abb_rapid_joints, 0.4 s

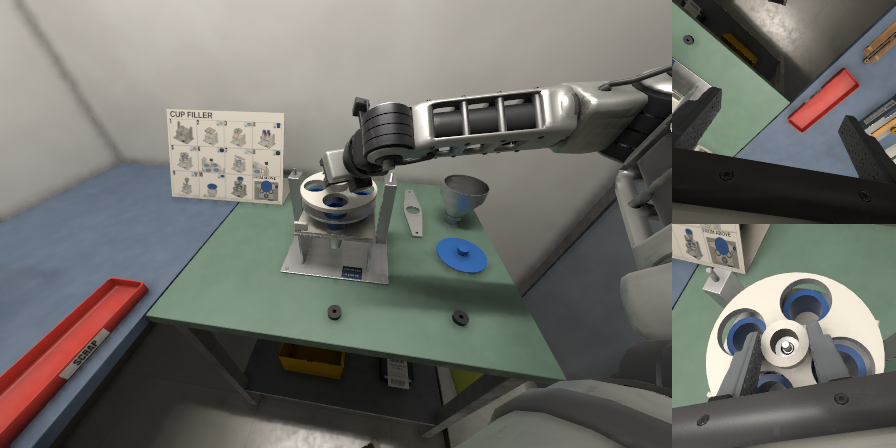R joints 111 54 -108 122 -126 67 78, 520 -198 220, 74 1 -67, 1 -100 0, 41. L joints -14 143 63 94 -32 111 -127, 288 184 475, 0 0 -100, 0 100 0, 110. Torso joints 425. Base. Head -22 40. Camera 119 -31 458, 71 -28 -64, -37 -93 0
T_ROB_R: MoveAbsJ [111.0,54.1,-107.5,122.1,-126.4,67.0,77.6], vmax, fine, tool0;
T_ROB_R: g_MoveTo 41.2;
T_ROB_L: MoveAbsJ [-14.5,142.7,62.8,94.0,-31.6,110.7,-126.9], vmax, fine, tool0;
T_ROB_L: g_MoveTo 110.0;
Set_torso [425.1];
Set_base [0.0,0.0,0.0];
Set_head [-21.7,40.0];

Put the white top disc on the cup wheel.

T_ROB_R: MoveAbsJ [110.0,54.0,-107.8,122.4,-127.8,66.8,78.5], vmax, fine, tool0;
T_ROB_R: g_MoveTo 31.2;
